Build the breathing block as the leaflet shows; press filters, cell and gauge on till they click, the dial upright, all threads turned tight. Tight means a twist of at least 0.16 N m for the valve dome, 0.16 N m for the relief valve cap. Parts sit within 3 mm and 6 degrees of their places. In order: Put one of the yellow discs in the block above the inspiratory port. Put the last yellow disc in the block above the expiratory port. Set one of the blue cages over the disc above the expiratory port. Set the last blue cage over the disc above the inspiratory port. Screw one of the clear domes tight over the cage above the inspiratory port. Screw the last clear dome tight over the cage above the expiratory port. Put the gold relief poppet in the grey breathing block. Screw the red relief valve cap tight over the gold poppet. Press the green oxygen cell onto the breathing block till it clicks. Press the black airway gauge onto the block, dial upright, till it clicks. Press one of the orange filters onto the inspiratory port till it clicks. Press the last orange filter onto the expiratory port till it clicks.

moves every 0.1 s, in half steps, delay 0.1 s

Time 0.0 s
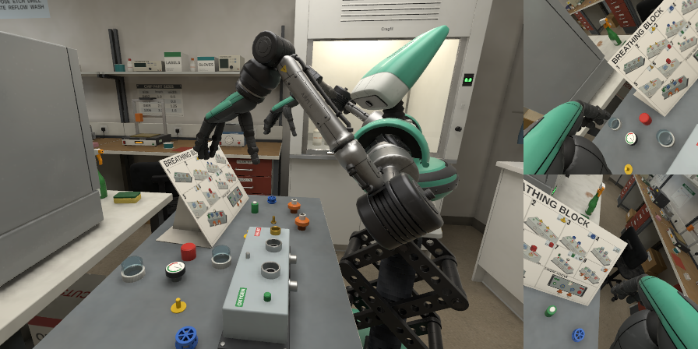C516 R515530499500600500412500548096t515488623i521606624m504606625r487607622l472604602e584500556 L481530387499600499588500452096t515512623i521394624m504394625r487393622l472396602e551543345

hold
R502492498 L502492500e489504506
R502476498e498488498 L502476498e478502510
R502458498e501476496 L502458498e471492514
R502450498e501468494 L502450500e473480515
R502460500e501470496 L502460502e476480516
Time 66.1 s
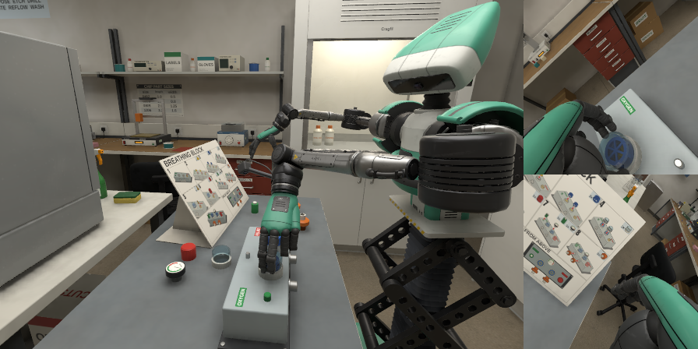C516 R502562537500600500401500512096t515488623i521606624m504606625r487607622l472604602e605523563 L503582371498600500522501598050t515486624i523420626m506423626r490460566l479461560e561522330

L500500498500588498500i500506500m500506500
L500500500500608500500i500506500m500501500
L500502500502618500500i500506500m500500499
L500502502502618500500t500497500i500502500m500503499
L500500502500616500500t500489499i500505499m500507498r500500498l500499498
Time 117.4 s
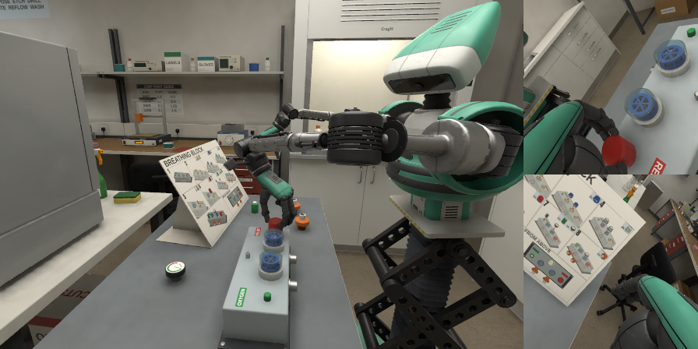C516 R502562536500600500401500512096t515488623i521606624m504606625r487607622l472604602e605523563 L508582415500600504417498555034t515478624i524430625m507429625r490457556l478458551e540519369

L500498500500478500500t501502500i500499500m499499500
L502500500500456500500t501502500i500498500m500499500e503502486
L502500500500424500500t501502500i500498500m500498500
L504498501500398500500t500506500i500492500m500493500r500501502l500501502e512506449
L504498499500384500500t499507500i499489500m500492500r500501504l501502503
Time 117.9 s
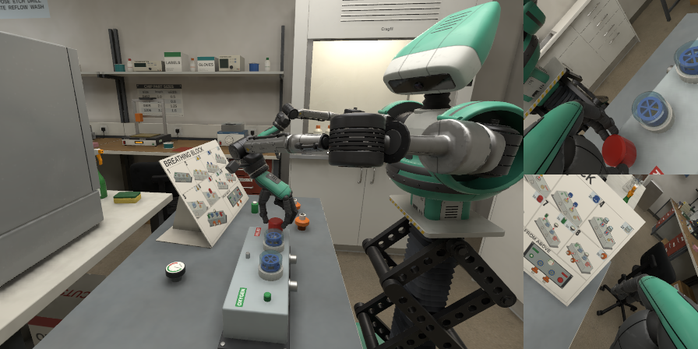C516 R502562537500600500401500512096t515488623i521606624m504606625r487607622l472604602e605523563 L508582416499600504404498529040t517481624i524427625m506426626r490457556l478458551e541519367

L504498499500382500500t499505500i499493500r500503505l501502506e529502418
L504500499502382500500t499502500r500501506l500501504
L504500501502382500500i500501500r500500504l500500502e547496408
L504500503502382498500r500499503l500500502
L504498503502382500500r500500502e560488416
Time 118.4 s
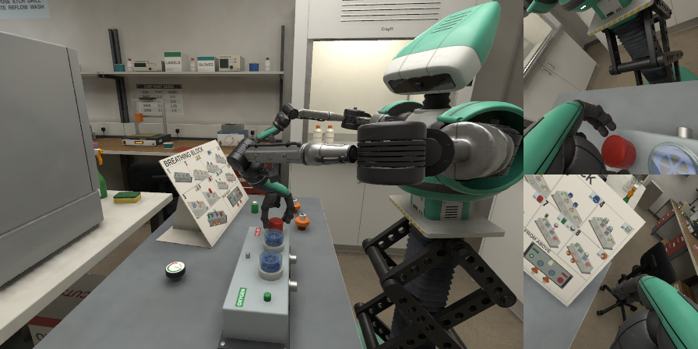C516 R502562537500600500401500512096t515488623i521606624m504606625r487607622l472604602e605523563 L508582415496600501424498435054t516488625i523418625m506419626r490460563l478460557e548520347

L504498503502382500500r500500502
L502498502502386500500l501500501e557476440
L502500502502398500500r500500501e545466458
L502500502500410502500l501500501
L502498502500418502500
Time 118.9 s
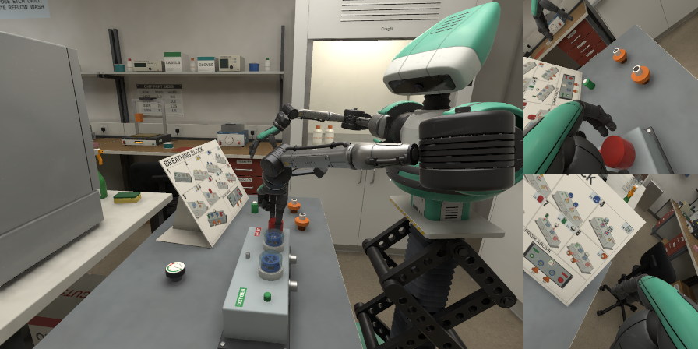C516 R502562537500600500401500512096t515488623i521606624m504606625r487607622l472604602e605524563 L508582416497600498511499401054t515488625i524419625m506419626r490459566l479461559e562515330

L502500502500422500500e514480493
L500500502502424500500e505504495
Re502500500 L498500502500418500500e496524497
L496500501500408500500
L496498501500398502500
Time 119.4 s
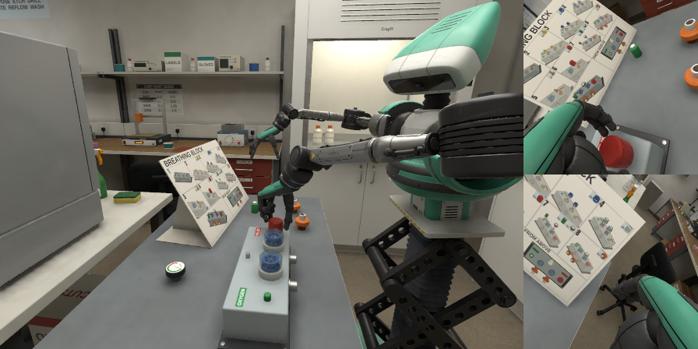C516 R502562537500600500401500512096t515488623i521606624m504606625r487607622l472604602e605523563 L509582416498600497571499430054t515488625i524419625m506419626r490459566l479461559e565513328

L496496501500392502500
L496498501500386502500
L496500499500382502500e434488587
L496500499498380502500
L496498497498382500500e444496597
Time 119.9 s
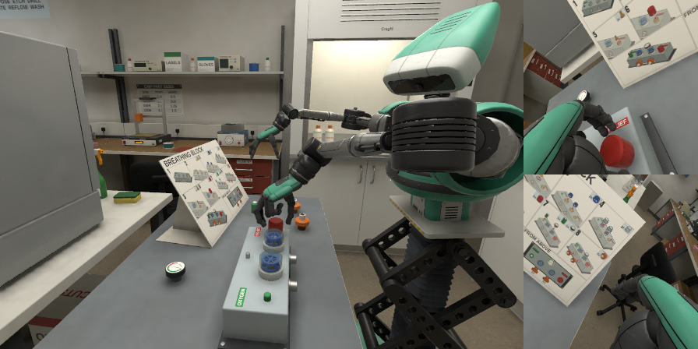C516 R502562537500600500401500512096t515488623i521606624m504606625r487607622l472604602e605523563 L508582417501600498599500515054t515488625i524419625m506419626r490459566l479461559e553513341

L498498498498382498500
L500498498498382498500e463490594
L502502498498386498500t500497500i500503500m500504500e474470591
L500498498498404500500t500495500i500505500m500506500e485458574
L500494498498428500500i500505500e492472551
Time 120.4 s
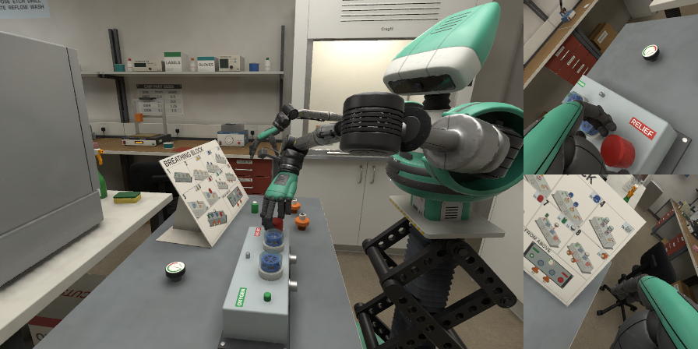C516 R502562537501600500401501512096t515488623i521606624m504606625r487607622l472604602e605524564 L507583416502600501540498591053t515487625i524419625m506419626r490459566l479461559e543510363

L500496498498460500500t500496500i500505500m500506500
L502500498500490498500t499496500i500505500m500506500
L500500500500526500500t499496500i500505500m500506500
L500500500500558500500t500496500i500505500m500501500e511480478
L500500502500592500500t500500499i500505500m500500499
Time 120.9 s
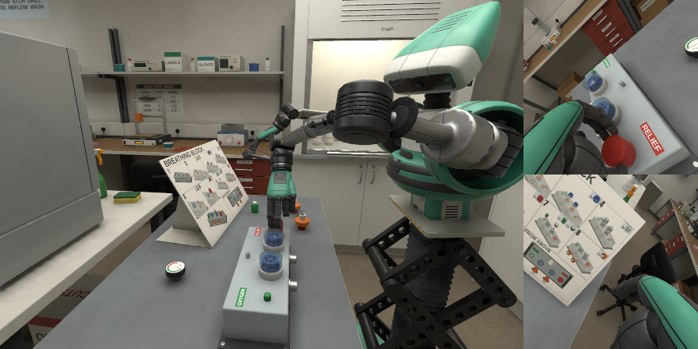C516 R502562537500600500401500512096t515488623i521606624m504606625r487607622l472604602e605523563 L507582416502600501514499599038t515481625i524428626m506428626r490459566l479461559e542507369

L502500502500614498500t500499500i500501500m500502499
L504500503500624498500t500489498i500504499m500507498r500500499l500500499
L504500501500626500500t501480496i499508498m500511497r500500497l500500497
L504502501500628500500t501476494i499511497m500513496e553502399
L506502501500626500500r500500497l501500497
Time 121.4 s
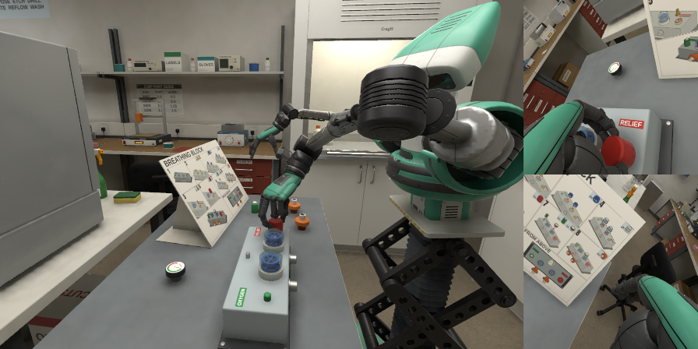C516 R502562537500600500401500512096t515488623i521606624m504606625r487607622l472604602e605523563 L507582417502600498588499547034t516479624i524430625m506429625r490459565l479460558e549503352

L506500501500622498500t500477494i499511497m500513496r500500497e564516405
L504500499502616498500l501499498
L504502499502604498500t500478494r500500497l500500498e548512444
L504502499502588500500
L504500499500580498500r500499497l500500498
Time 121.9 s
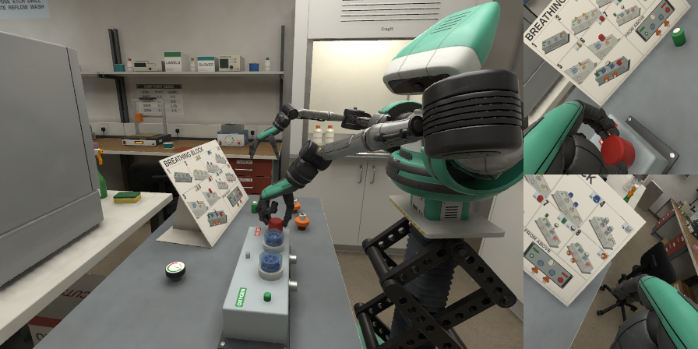C516 R502562537500600500401500512096t515488623i521606624m504606625r487607622l472604602e605523563 L508582417499600496586499449033t516478624i524431625m506429625r490460560l479460554e563506332

L502500498502576498500e509526484
L502500500502576498500e501548484
Re502500500 L502500500502576498500r499499498l500499499e492566490
L502500500500584498500e484572501
L502500498500598500500
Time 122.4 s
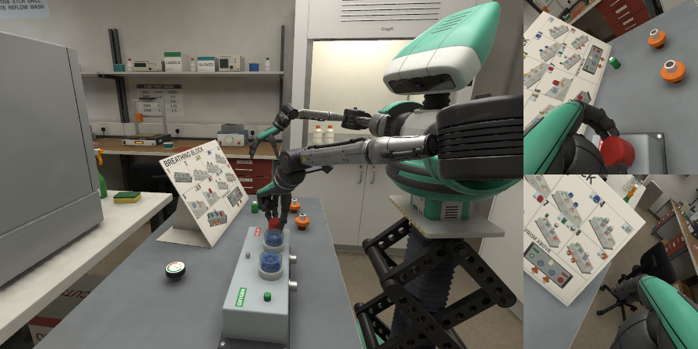C516 R502562536500600500401500512096t515488623i521606624m504606625r487607622l472604602e605523563 L508582416497600498537499407033t515479624i524432625m506429626r490459557l479460552e564514328

L502498498500612500500
L500498498500620500500
L500498498500626500500
L498498500500628500500e434510593
L498498500500628500500
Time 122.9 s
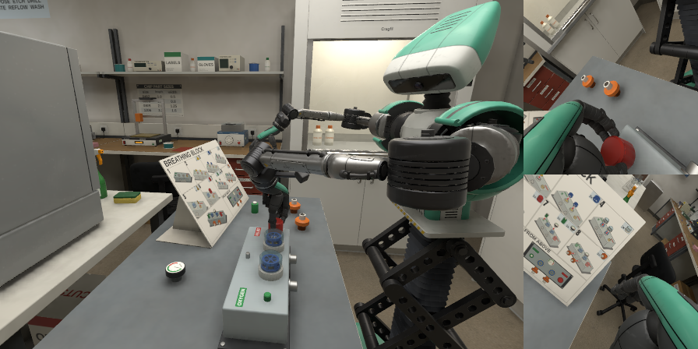C516 R502562537500600500401500512096t515488623i521606624m504606625r487607622l472604602e605523563 L508583415496600501447498415033t515479624i524432625m506430626r490458556l478459552e553524339

L498498500498628500500e446486605
L496498499498628502500
L496498501498628502500e470478590
L496498501498622502500
L496496501498604502500e489466553
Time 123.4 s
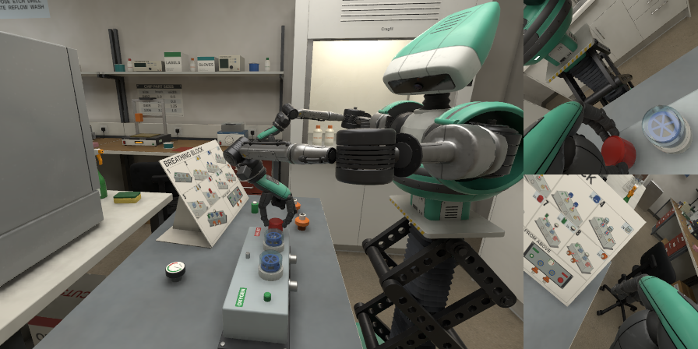C516 R502562537500600500401500512096t515488623i521606624m504606625r487607622l472604602e605523563 L508583415499600505400499509033t517479624i524432625m506430625r490458556l478459552e542523362

L498498502498578502500
L498496502497544504500
hold
Lt497476494r500499499l500499499
hold
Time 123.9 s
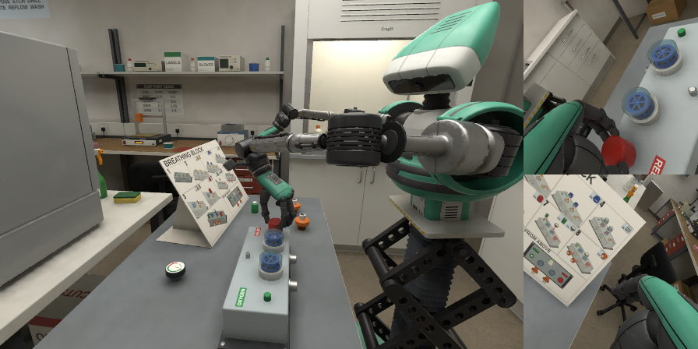C516 R502562536500600500401500512096t515488623i521606624m504606625r487607622l472604602e605523563 L508583415501600504421499561033t518479624i524431625m507430626r490458556l478459552e540519370

Lt497478494i498509498m499511496
Lt499489498i499505499m500506498
L500498502500498502500t501500500i501500500m500501500r500501500l500501501
L500498502500488502500t501501500i500499500m500499500
L500498502498474502500t500502500i500499500m500499500e503496496
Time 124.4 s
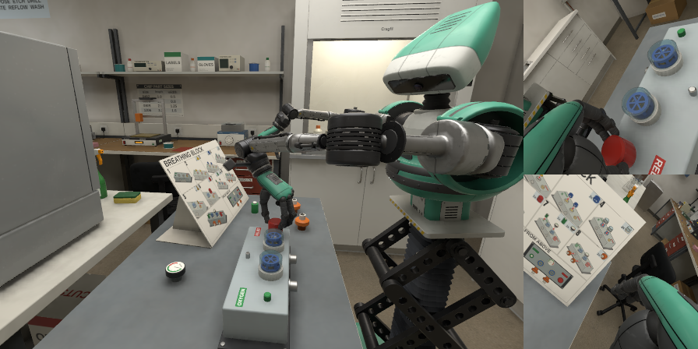C516 R502562537500600500401500512096t515488623i521606624m504606625r487607622l472604602e605523563 L508583415501600504420499561036t518480625i525430625m507429626r490458556l478459551e540519370

L500498500497446504500t500502500i499498500m500498500
L500498498500414502500t500503500i500497500m500497500
L502500498502390502500t499508500i499490500m500491500r500501504l501501503e514510442
L502500498502382500500t498507500i499490500
L502500498500382500500t498504500i499494500m500495499r500501507e528500420
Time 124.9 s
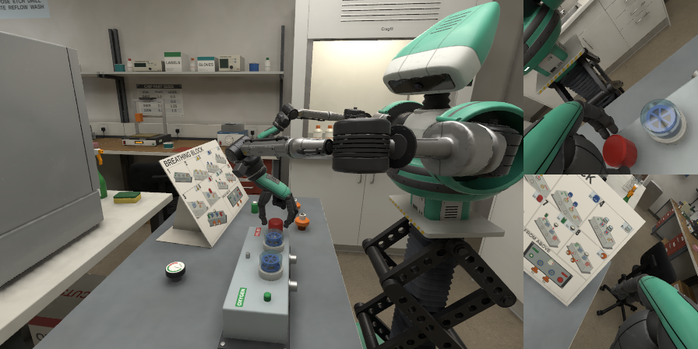C516 R502562537500600500401500512096t515488623i521606624m504606625r487607622l472604602e605523564 L508582416498600503400498501049t517486625i524422626m507421626r490459558l478460553e541521364

L504500499500382500500l501502503
L502498500500382500500r500501503l501502503e547494408
L504500503502382500500t499499500r500500502
L502500502502382502500r500500502l500500502e563486413
L502500500502382502500
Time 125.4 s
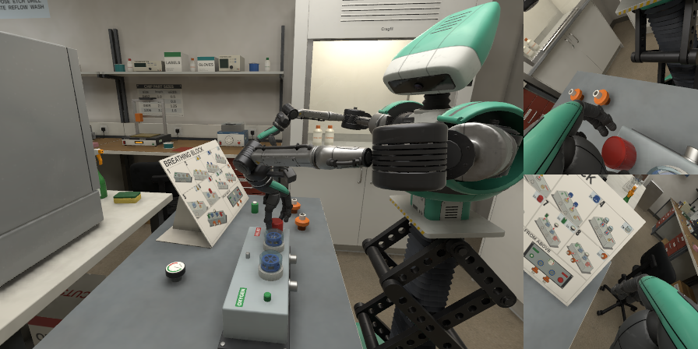C516 R502562537500600500401500512096t515488623i521606624m504606625r487607622l472604602e605523563 L509583416497600500446498416054t515488625i524419626m507419625r490460564l479462557e551520343

L502498500502386502500
L502500502502396500500l500499501e548466457
L499500504500404502500
L500498502500412502500l500499501
L502502502500418500500e515498487
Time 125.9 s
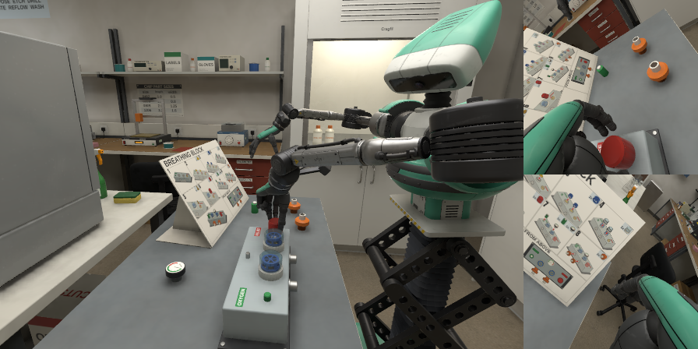C516 R502562537500600500401500512096t515488623i521606624m504606625r487607622l472604602e605522563 L508582416497600497534498406054t515488625i524419626m507419625r490460566l478461559e563513329

Re498510500 L500500502502420500500e506524489
L498502502500414500500
L496494501500406502500
L498500502500396502500
L496500501500388502500
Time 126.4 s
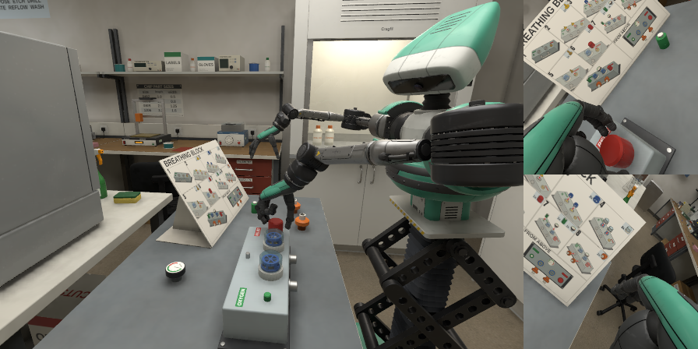C516 R502562536500600500401500512096t515488623i521606624m504606625r487607622l472604602e605523563 L508582416500600497588499453054t515488625i524419626m507419625r490460566l478461559e563514329

L494500501500382502500
L496498499498382502500e433490589
L498500498498382500500
L498498498498382500500
L500502498498380500500e452510594
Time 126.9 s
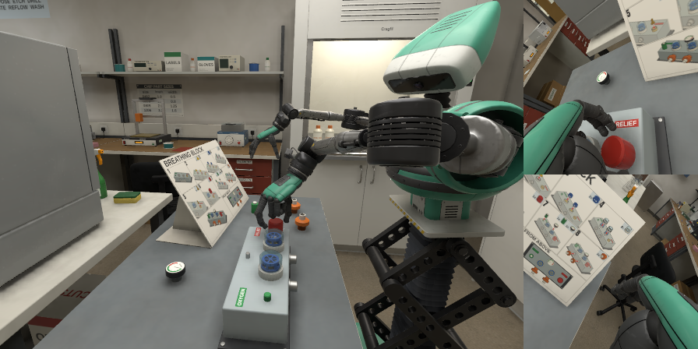C516 R502562537500600500401500512096t515488623i521606624m504606625r487607622l472604602e605523563 L507582416501600499587499549054t515488625i524419626m507419625r490460566l478461559e550513346

L500500498498382498500t500499500i500501500m500501500e464482597
L500500498498396498500t500495500i500505500m500505500e480462580
L498494498498416500500
L502498498498448500500t500495500i500505500m500505500
Lt500496500i500505500m500505500
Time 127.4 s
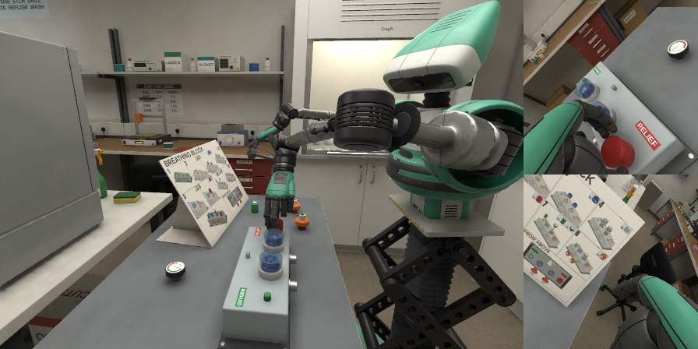C516 R502562537500600500401500512096t515488623i521606624m504606625r487607622l472604602e605523563 L507582416502600501519499598045t515484625i524423626m506423625r490460566l478461559e542510365

L500500500500514498500t500496500i500506500m500505500
L500500500500544498500t500496500i500506500m500505500e507482483
L500500500500578500500t500496500i500506500m499500500
L502500502500604500500t500497499i500502499m500501499
L504498503500620500500t500488498i499505499m500505499r500499499l501500499e533480425
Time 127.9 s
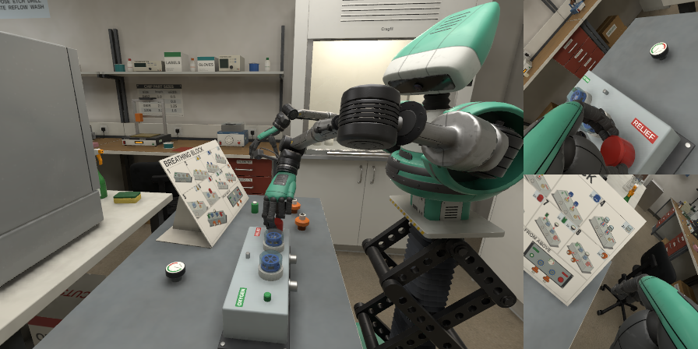C516 R502562537501600500401501512096t515488623i521606624m504606625r487607622l472604602e605523563 L507583416502600500549499587037t516480625i524430626m506427625r490460566l478461559e543509364

L504500501500624500500t501480495i499509497m500510497r500500497l501500497
L504500501500626500500t501477494i499511497m500511497e554490403
L504500501500626498500i499511497r500500497l501500497
L504500499500622498500t500477494i499512498m500511497r500500497l501500498e566510407
L504500499502618500500l500500498
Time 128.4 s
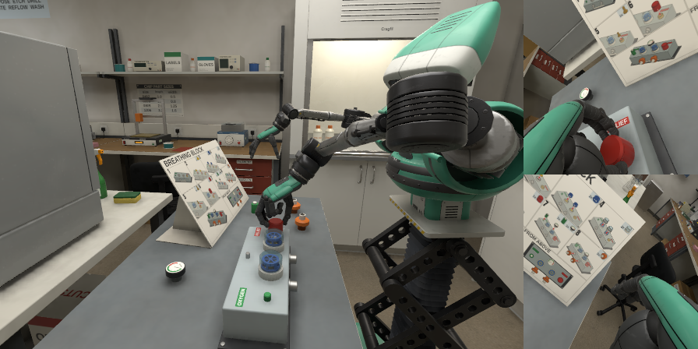C516 R502562537500600500401500512096t515488623i521606624m504606625r487607622l472604602e605523563 L508583417501600496600499498034t516478624i524430625m506428625r490460562l479460556e554506342

L504500499502608500500i498512497r500500497l500500498
L502500498502594498500e536508462
L502500498500582498500m500512496r500499497l500499498
L500500498502578498500
L500500500502578498500e500540488
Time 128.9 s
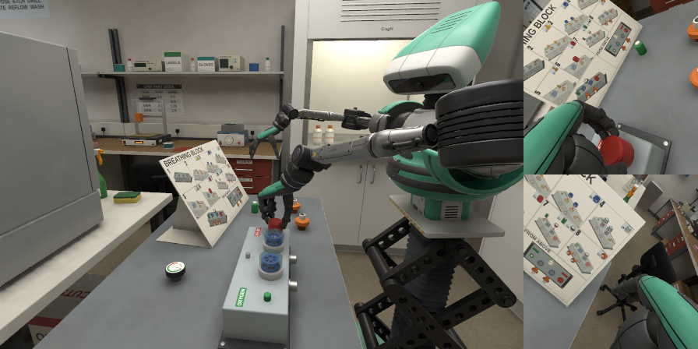C516 R502562537500600500401500512096t515488623i521606624m504606625r487607622l472604602e605523563 L509583417497600496565499424033t515478624i524431625m506428625r490460558l479460553e565509329

L500498500502578500500r500499499l500499499
L500498498500578500500
L500498500500590500500
L500498500500602500500t501478494i498510498m500511497r499499499l500499499
L500498498500614500500t501477494
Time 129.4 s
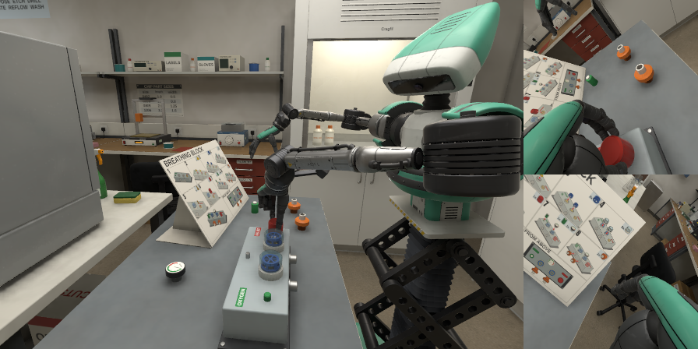C516 R502562537500600500401500512096t515488623i521606624m504606625r487607622l472604602e605524563 L509583416496600499500499400033t516478624i524431625m506429625r490459557l478459552e562517330

L498498500500622500500r500499499e436518575
L498498500500626500500r500499499
L498496502500626500500t500477493e437504600
L498498502498626500500
L498496502496628499500e455496603
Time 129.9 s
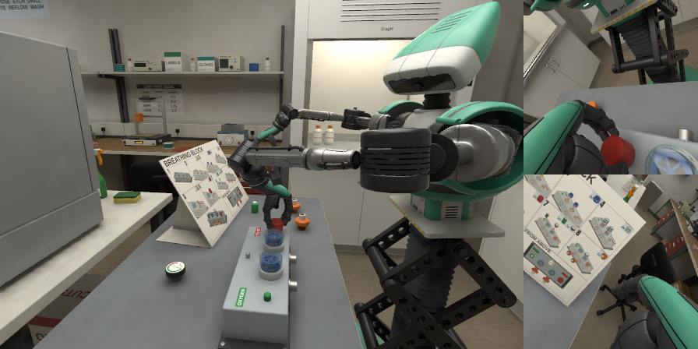C516 R502562536500600500401500512096t515488623i521606624m504606625r487607622l472604602e605523563 L508583415497600503414499449034t517478624i524431626m506429625r490457555l478458551e548522347

L498496502496628501500t498477494
L497496504498626502500e476486579
L497496504498612502500
L499496504498590502500e492478541
L499496504496556501500
